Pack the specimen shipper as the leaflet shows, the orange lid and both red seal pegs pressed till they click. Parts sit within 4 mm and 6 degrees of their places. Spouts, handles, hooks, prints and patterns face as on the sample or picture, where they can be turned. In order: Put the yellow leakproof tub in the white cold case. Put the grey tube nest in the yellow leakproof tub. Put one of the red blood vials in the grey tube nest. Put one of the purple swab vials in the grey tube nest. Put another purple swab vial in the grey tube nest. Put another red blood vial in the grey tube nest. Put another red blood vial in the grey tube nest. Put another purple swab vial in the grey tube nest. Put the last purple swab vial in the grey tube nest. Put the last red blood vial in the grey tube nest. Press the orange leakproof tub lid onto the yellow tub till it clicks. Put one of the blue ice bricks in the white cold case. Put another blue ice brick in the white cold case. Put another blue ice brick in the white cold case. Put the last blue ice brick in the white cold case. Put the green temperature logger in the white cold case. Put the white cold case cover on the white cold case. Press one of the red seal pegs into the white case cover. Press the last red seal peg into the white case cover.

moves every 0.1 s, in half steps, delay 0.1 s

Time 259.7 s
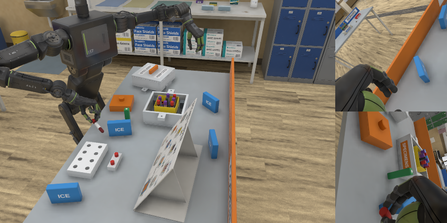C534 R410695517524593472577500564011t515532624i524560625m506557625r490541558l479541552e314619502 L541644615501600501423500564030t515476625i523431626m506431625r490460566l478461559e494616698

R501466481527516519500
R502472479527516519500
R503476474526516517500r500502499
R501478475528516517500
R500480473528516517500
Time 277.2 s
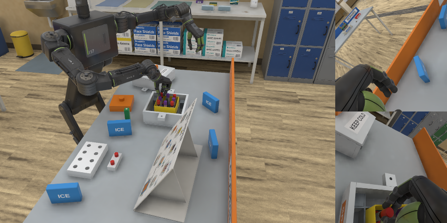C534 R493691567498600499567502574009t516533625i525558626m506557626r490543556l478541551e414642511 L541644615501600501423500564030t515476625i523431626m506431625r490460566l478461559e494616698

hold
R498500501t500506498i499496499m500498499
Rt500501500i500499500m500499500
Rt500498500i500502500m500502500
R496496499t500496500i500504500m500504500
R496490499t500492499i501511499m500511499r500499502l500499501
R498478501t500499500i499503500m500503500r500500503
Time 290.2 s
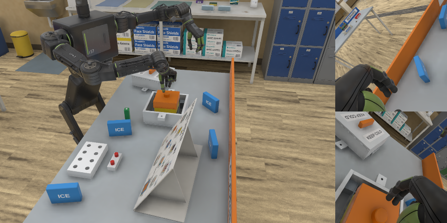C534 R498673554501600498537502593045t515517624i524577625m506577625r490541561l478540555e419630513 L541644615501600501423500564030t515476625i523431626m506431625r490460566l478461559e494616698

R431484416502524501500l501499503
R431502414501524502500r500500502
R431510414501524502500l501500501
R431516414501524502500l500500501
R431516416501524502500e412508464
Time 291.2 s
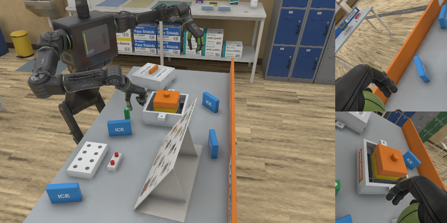C534 R463674509500600498573501568046t515516624i524578625m506577625r490540566l479539559e373631488 L541644615501600501423500564030t515476625i523431626m506431625r490460566l478461559e494616698

R433516414500524500500
R433516416500524500500
R431516414500524500500
R431518414500524500500e441494505
R433516416502524499500e449488505
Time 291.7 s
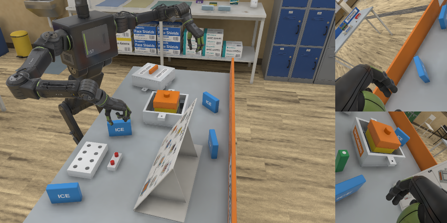C534 R445679486499600499587502550046t515516624i524578625m506577625r490540566l479539559e353631488 L541644615501600501423500564030t515476625i523431626m506431625r490460566l478461559e494616698

R433518414502524501500
R433516414500524500500
R431516416500524500500
R431516416500526500500
R434516418500524500500
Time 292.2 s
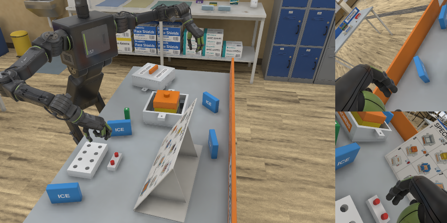C534 R427684463499600501596501529046t515516624i524578625m506577625r490540566l479539559e341629490 L541644615501600501423500564030t515476625i523431626m506431625r490460566l478461559e494616698

R439514422500522500500
R447512434500518500500
R458510450498514501500
R471506465498510501500
R482502480500508500500
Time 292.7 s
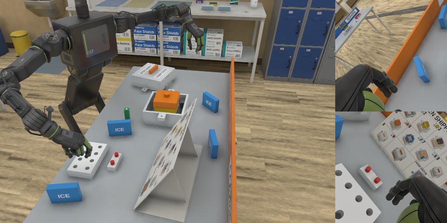C534 R412688444499600501599501511046t515516624i524578625m506577625r490540566l479539559e338630491 L541644615501600501423500564030t515476625i523431626m506431625r490460566l478461559e494616698

R491500492
hold
hold
hold
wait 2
R501498504
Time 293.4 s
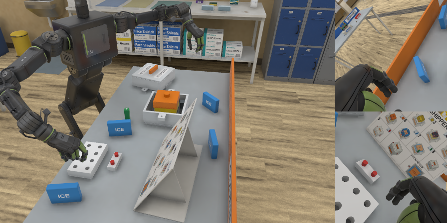C534 R410689441499600501600501508046t515516624i524578625m506577625r490540566l479539559e338630491 L541644615501600501423500564030t515476625i523431626m506431625r490460566l478461559e494616698

hold
hold
hold
B502496500
B508485500
B515471500
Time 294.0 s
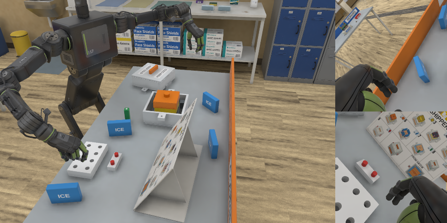C534 R410688441499600501600501507046t515516624i524578625m506577625r490540566l479539559e338630490 L541644615501600501423500564030t515476625i523431626m506431625r490460566l478461559e494616698

B521460500
R496508487 B524456499
B522460499
B515472500
B507487500
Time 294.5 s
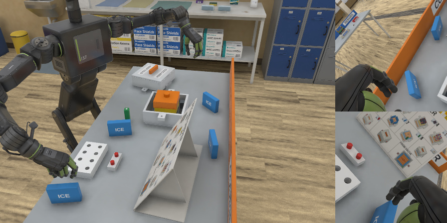C534 R405690418499600502600501507046t515516624i524578625m506577625r490540566l479539559e333630469 L536643591501600502424500565030t515476625i523431626m506431625r490460566l478461559e490616676

R501482523496500501500
hold
hold
hold
hold
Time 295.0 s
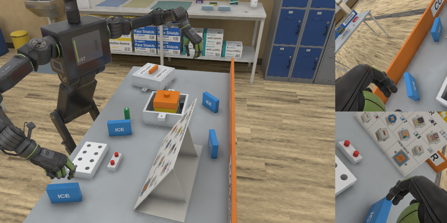C534 R405687418498600500600502507046t515516624i524578625m506577625r490540566l479539559e332630466 L536644592501600500423500564030t515476625i523431626m506431625r490460566l478461559e489616673

hold
hold
hold
hold
hold
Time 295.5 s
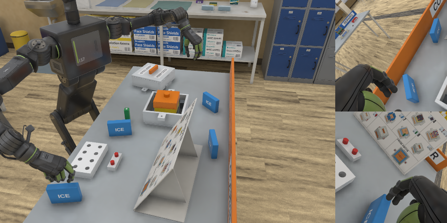C534 R405689416498600501600501507046t515516624i524578625m506577625r490540566l479539559e332630465 L535644589501600501423500564030t515476625i523431626m506431625r490460566l478461559e489616673

Rt500495501i500507500m500503500r500500501
Rt500479500i499524497m500516499r499501513l500500502
Rt499462493i498540489m499529495r497519539l499505527
Rt498458485i497539485m498544486r496562546l495536545
Rt498469484i498527486m498533487r496587524l492578527
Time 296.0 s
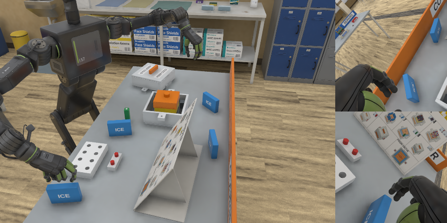C534 R405689416498600501600502507086t515496624i523601622m506593624r489541583l478537567e332630465 L535644589501600501423500564030t515476625i523431626m506431625r490460566l478461559e489616672

Rt499484488i499514490r500565502l493577500
Rt502494493m499510493
Rr502512493l499513489
Rt501502502i500496504m500496504r500500502l501498502
R498502501t500510508i500490509m500496504r500499503
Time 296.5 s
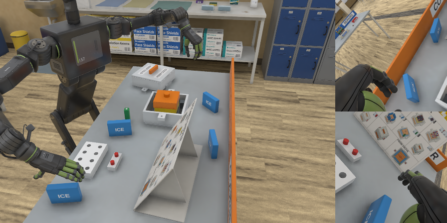C534 R405689416498600501600502507096t515464607i521629607m504629609r487625607l471620589e332630465 L535644589501600501423500564030t515476625i523431626m506431625r490460566l478461559e489616673

R496508501t500507507i500499502m500499500l500501500
R496510501t500506504i500497501m500499500r500496504l500499501
R496510501t500501501i500496503m500495504r500496503
Ri500495504m500496504
R499500502t500501501m500496504
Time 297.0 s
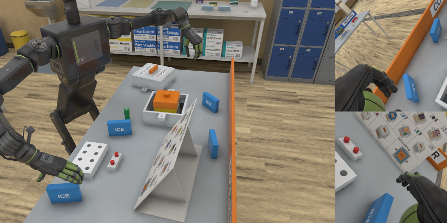C534 R404691416498600501600502507096t515473614i521623613m504624613r487622612l472617592e332631466 L535644589501600501423500564030t515476625i523431626m506431625r490460566l478461559e489616673

Rt500502501m500499500
Rt500510505i500494502m500496501
R498498501t500500499i500499501m500499501
R498504501t500506502i500496502m500497502
R498512501t500495498i500503499m500501501
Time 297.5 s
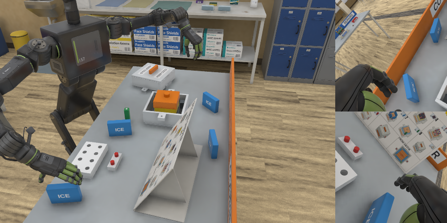C534 R404691416498600501600502507096t515478617i521617617m504620617r487621613l472617593e332631466 L535644589501600501423500564030t515476625i523431626m506431625r490460566l478461559e489616673

R498522501
R498530501t500498500i500499501m500498502r500496503l500497502
R499526502t500502501i500499500m500499500
R499518502t500508503i500496502m500497501r500494504l500495504
R498510501t500503502i500496503m500495503
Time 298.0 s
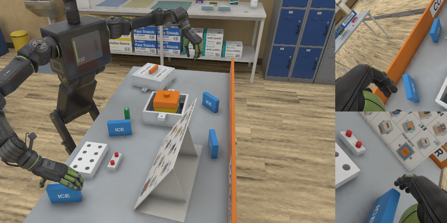C534 R404698416498600501600502507096t515477617i521617617m504618618r488617616l472612597e333633466 L535644589501600501423500564030t515476625i523431626m506431625r490460566l478461559e489616673

R500506500t500502501i500498502
Rt500501501i500498502
Rt500505502i500497501m500499500
Rt500501501i500496502m500497502r500497502l499500500
Rt500502502i500497502
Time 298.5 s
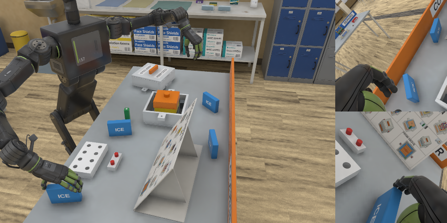C534 R404699415498600501600502507096t515482620i521612620m504613621r488614618l472608600e334634466 L535644589501600501423500564030t515476625i523431626m506431625r490460566l478461559e489616673

Rt500506502i500497501m500499500r500495503l500498502
R499498502t500516504i500493502m500497500
Rt501523504i500489503m500496500
Rm500495501
Rt501521504i499486505m500493502r500498501l500499501
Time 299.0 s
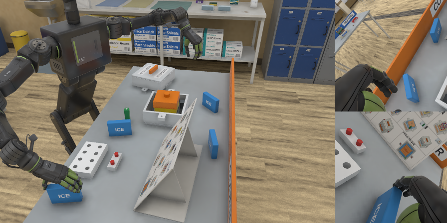C534 R404699415498600501600502507096t515487621i521612621m504611622r488609621l472606601e334634466 L535644589501600501423500564030t515476625i523431626m506431625r490460566l478461559e489616673

Rt500519504i499485505m500492502
Rm500491502
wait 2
R499490502
R499480502
R502458506
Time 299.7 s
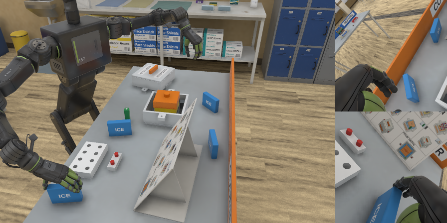C534 R404699416498600501600502508096t515486622i521612621m504611622r488607622l472604602e334634466 L535644589501600501423500564030t515476625i523431626m506431625r490460566l478461559e489616673

R509440516
R525432536499502498500
R542432558499504498500
R554442576500506500500
R560456582
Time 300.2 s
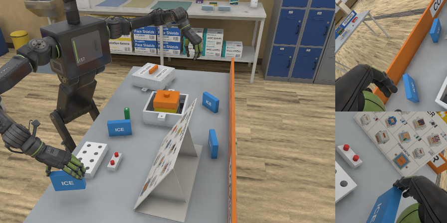C534 R409686422499600501600501506096t515487622i521612621m504611622r488607622l472604602e330629466 L535644589501600501423500564030t515476625i523431626m506431625r490460566l478461559e489616673

R566468587502504499500e507488496
R566472587502506499500t500519503
R565476591502506499500
R565478591502506499500
R564478589502506499500
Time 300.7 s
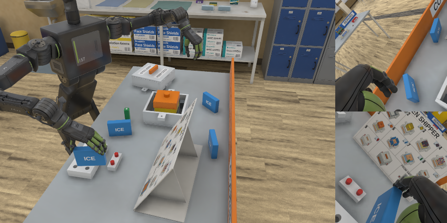C534 R427677445499600501600501501096t515487622i521612621m504612622r488607622l472604602e332627465 L536644589501600501423500564030t515476625i523431626m506431625r490460566l478461559e489617672

R564478587500506500500t499517503i500484505
R564478589500506500500
R564478589502506499500
R566478589501506498500e575504492
R564480587499506498500e580500495
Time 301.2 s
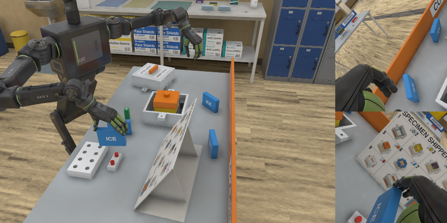C534 R445672469499600501600501496096t515487622i521612621m504612622r488607622l472604602e346629462 L536644589501600501423500564030t515476625i523431626m506431625r490460566l478461559e489616673

R564478587500506500500
R564478587502506499500
R564480587502506499500
R561480586499506498500
R562480588499506498500t498517503i499483505m500491502
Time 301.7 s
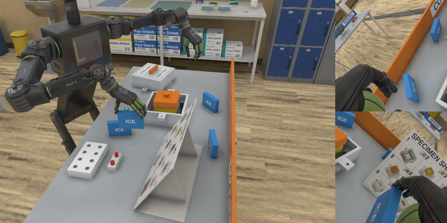C534 R463667492499600502599501490096t515487622i521612621m504612622r488607622l472604602e369630463 L536644590501600501423500564030t515476625i523431626m506431625r490460566l478461559e489617673

R561478586500506500500
R564478587502504499500e599486539
R564480587501504498500
R563486586499506498500
R561494586500506500500t500516503
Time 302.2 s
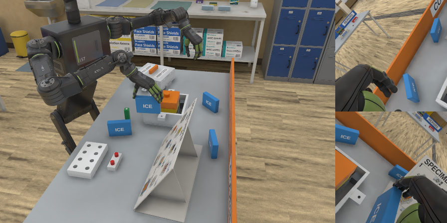C534 R481663515500600502599500485096t514486622i521612621m504611623r488607622l472604602e395628472 L536644590501600501423500564030t515476625i523431626m506431625r490460566l478461559e489616673

R558508581500506500500
R551526574501504498500
R534542552501502498500e540518544
R516546526499502498500e518520524
R502538508e505518511 L495496497
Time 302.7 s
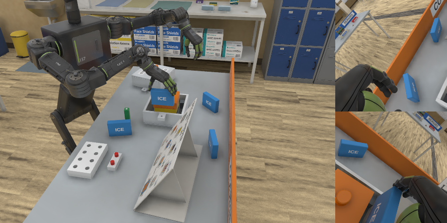C534 R496668535500600503598500481096t515486622i521612621m504611623r488607622l472604602e414630487 L536644590501600501423500564030t515476625i523431626m506431625r490460566l478461559e489616673

R498524501
hold
R496500499
hold
hold
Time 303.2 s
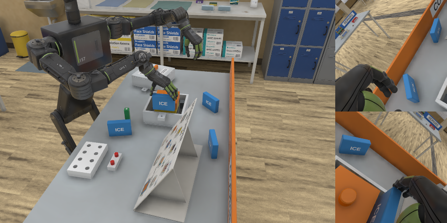C534 R497674536501600502598500480096t515486622i521611621m504611623r488607622l472604602e414633488 L536644589501600501423500564030t515476625i523431626m506431625r490460566l478461559e489616672

hold
hold
R496496499
R495496497
hold
hold
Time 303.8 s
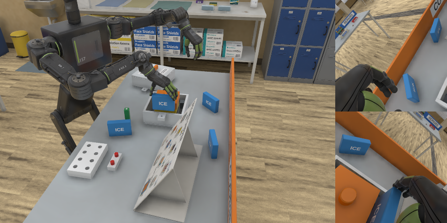C534 R496674536501600502598500480096t515486622i521611621m504611623r488607622l472604602e414633488 L536644590501600501423500564030t515476625i523431626m506431625r490460566l478461559e489616672

hold
R497500505502500501500t500515502m500490501
R498506507
R498512507
R497516503500502500500
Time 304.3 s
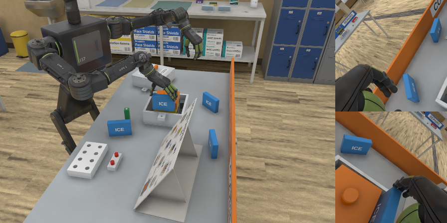C534 R496676537500600503598501480096t515487622i521612621m504611623r488607622l472604602e414634489 L536644590501600501423500564030t515476625i523431626m506431625r490460566l478461559e489616672

R496522499
R496526495t498514502i500482505m500489502
R496530493
R496528495
R498524499
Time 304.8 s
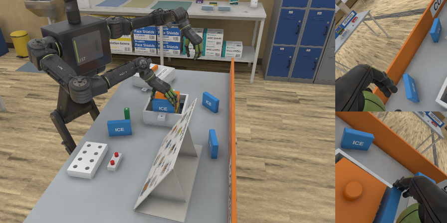C534 R496683536500600503598501479096t516487622i521612621m504612623r488607622l472604602e413638489 L536644590501600501423500564030t515476625i523431626m506431625r490460566l478461559e489616672

R498516499
R496506501
hold
hold
R498496499
hold
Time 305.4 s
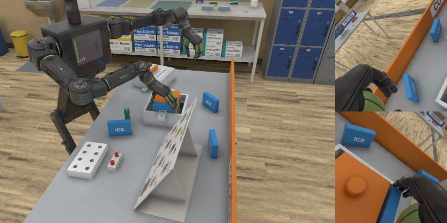C534 R496687536500600503598501479096t516487622i521612621m504612623r488607622l472604602e413640489 L536644590501600501423500564030t515476625i523431626m506431625r490460566l478461559e489616672

R498504501
R496514501500498500500
R496526501
R496532501499498498500
R496528501
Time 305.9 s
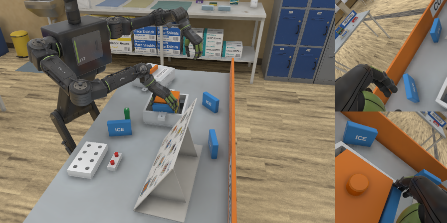C534 R496690537499600503598501480096t516487622i521612621m504612623r488607622l472604602e412642490 L536644590501600501423500564030t515476625i523431626m506431625r490460566l478461559e489616672

R496516499e501504502
R498504501
R498498501t497514502i500481505m500488502
hold
hold
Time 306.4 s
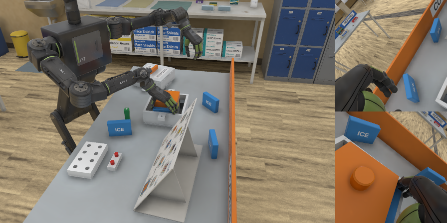C534 R496695537500600503598500481096t515487622i521612621m504612623r488607622l472604602e412644490 L536644590501600501423500564030t515476625i523431626m506431625r490460566l478461559e489617672

hold
Li500499500
Lt500507501i501490500m500496500r500500501
Lt499527501i500470497m500480500r499499514l501502506
Lt498544493i499452488m500461495r497476541l499494529
Lt500549483i497456485m498449485r494435545l494460545
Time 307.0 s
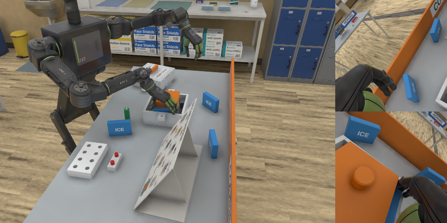C534 R496695537500600503598500481096t514487622i522611621m504611623r488607622l472604602e412644490 L536644590501600501423500564048t515485626i524419626m506424626r490460570l479461561e489617672

Rt500515502i499481505 Lt499535481i497468484m498463486r498414522l488423524
Lt500518487r500434498l492425497
Lt501507493m500491494r503474492l495453480
Lr501490494l501485488
R496498499t499511502i499486504m500491502 Lt501497503i500507505m500504504r500502503l503501501
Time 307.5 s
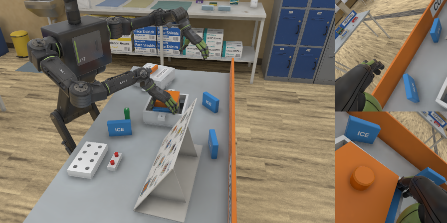C534 R496695537500600503598500481096t515487622i521611621m504611623r488607622l472604602e412644490 L536644589501600501423500564096t514535607i521370608m504373611r487374607l469381590e489617672

R496500499t500504501i500495502m500497501 L499494498t500490508m500504504r500502503l503502502
Rt500499500i500501500m500501500r500501499l500501499 L507494494500502500500t500490508i500506505m500505504l502502502
Rt500497499i500503498m500503498r500504498l500503498 L515510487500506500500t500496503i500504504m500505504r500504504l501502502
R498496501t500496499i500504497m500505496r500506497l500504497 L523532480500510500500i500504503r500504503
R498488501t500487493i500511491m500509492r500510494l500510493 L532554476500512500500t500501500l500502502
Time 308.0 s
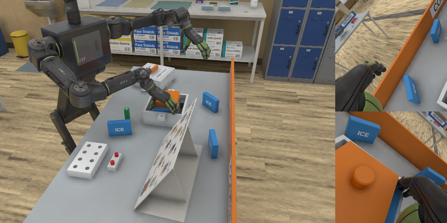C534 R496695537500600503598500481096t515484622i521614620m504614622r488608621l473604602e412644490 L538644588500600501425500566096t515527614i521377613m504377614r488376611l471381590e490617671

R498476501t500492495i500509493m500509493r500507495l499509493 L540568473500512500500t500499501l500501501
R496456499t498495496i500505497m500504497r500506496 L543578470499514498500
R495438497t500500498i500497502m500498502l499504496 L543584470499514498500t500501499i500501500m500501500
R488420487500502500500t501500499i500494504m500496503 L541584471499514498500t500497502i500503502m500502501
R474412474500504500500e492452473 L541586471499514498500t500499500i500499500m500501500
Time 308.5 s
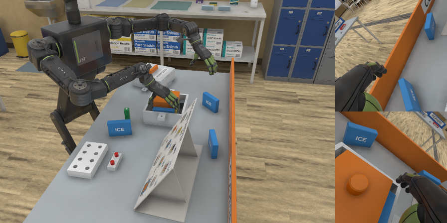C534 R496687537500600503598500481096t514475616i521623614m504622616r488619615l472612597e412640489 L549663581500600501433499574096t515527614i521381615m504380617r488380613l471383592e495622664

R457418452500506500500e470454455 L540582473498512499500t500496502i500501500m500501500
R441432436500510500500 L536574475498512501500t500501499i501499499m500499499
R432448424500512500500 L531562478500510500500t500501500m500499500
R428458419500512500500 L524548482499508498500e511518461
R426468420501512502500 L516530489i500499500
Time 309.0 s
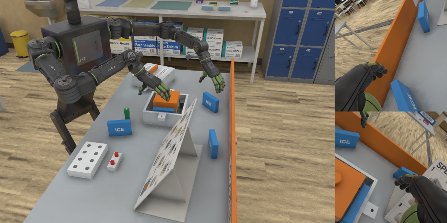C534 R484668523501600503597500474096t515475616i521618616m504619618r488619614l472612597e402631477 L560685574500600501443499582096t515525615i521381616m504381617r488380613l471383592e499630652

R424472418499512502500 L508516493499502498500
R425474418499512502500e417482458 L501508498
R425474418498512501500
R425472418500512500500
R425474418501512502500
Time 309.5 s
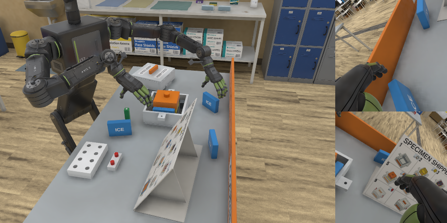C534 R465661501501600502593500463096t515475616i521618616m504619618r488619614l472612597e380627465 L563690572500600500444500583096t515526615i521380615m504380617r488380613l471383592e500632648

R427474415499514502500
R427474417498512501500
R425474418500512500500e409480496
R425474418500512500500e406478501
R425474418498512501500
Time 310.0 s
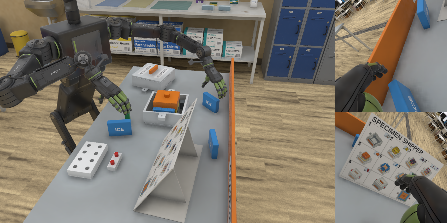C534 R446654479500600502588500452096t515475616i521618616m504619618r488619614l472612597e354623461 L563690572500600500444500583096t515526615i521380615m504380617r488380613l471383592e500632648

R425474418499512502500
R425476418501514502500
R425474418500514500500
R428478421498512501500
R432478424498512501500
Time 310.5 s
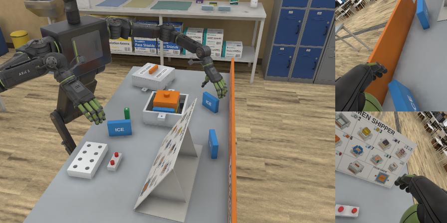C534 R426648456500600501582501442096t515475616i521618616m504619618r488619614l472612597e332619464 L563690572500600500444500583096t515526615i521380615m504380617r488380613l471383592e500632648

R441482434500510500500
R454488449500508500500
R469496465
R480500481498502501500
R489500493498502501500
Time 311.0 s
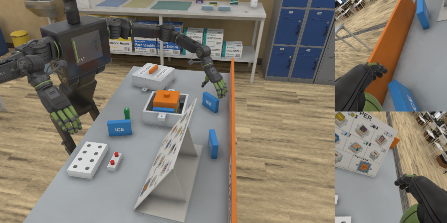C534 R412644440500600501577501436096t515475616i521618616m504619618r488619614l472612597e321617469 L563690572500600501444500583096t515526615i521380615m504380617r488380613l471383592e500632648

hold
hold
hold
hold
R501498502
R501498504
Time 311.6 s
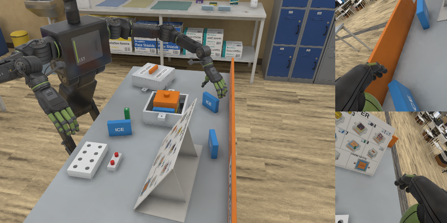C534 R411645439499600500576501435096t515475616i521618616m504619618r488619614l472612597e320617469 L563690572500600500444500583096t515526615i521380615m504380617r488380613l471383592e500632648

hold
hold
hold
L498504501
L498512499500502500500
L498522499
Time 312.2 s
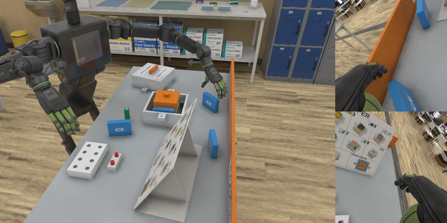C534 R411644440499600500576501435096t515475616i521618616m504619618r488619614l472612597e321617469 L563691572500600500445500583096t515526615i521380615m504380617r488380613l471383592e500632648

L498528501t500498502i500504503m500503503r500504503l500503503
L498526501t500497502i500501501m500501501
L498516501499500498500t500491504i500504502m500502501r500506504l500505505
L498508501t500497502i500505503m500505503
L499506502t500498501
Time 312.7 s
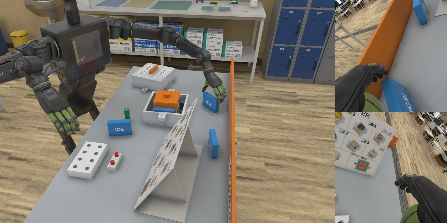C534 R412645440499600500576501435096t515475616i521618616m504619618r488619614l472612597e321617469 L563697572501600501445500584096t515520618i521384618m504382619r488385616l471387596e500635646

L498502501
Lt500498500m500501500
Lt500490503i500505502m500503500r500503502l500503502
Lt500498502i500503502m500503502
Lt500501499i500501500m499500500r500505503l500505503
